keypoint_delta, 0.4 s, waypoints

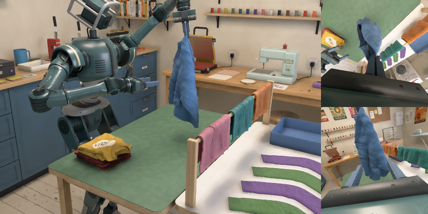R -38 405 1515, 83 3 55, 55 -1 -83, 70. L 132 208 1660, 13 96 -26, 99 -15 -5, 2. Base. Camera 1534, 0 33 94, 100 0 0

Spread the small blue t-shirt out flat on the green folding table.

R500500500 L500500500495500500504499500 B500500500
